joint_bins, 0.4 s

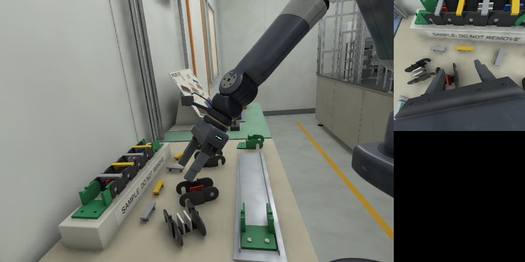R joints 8 41 94 58 11 110, 633 -45 940, 64 7 -77, 12 -99 1, 72. Torso joints 523. Base. Camera 641 441 1179, -8 -95 -30, -99 12 -11

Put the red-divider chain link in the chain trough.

121 115 143 162 135 85 167 128 128 128 128
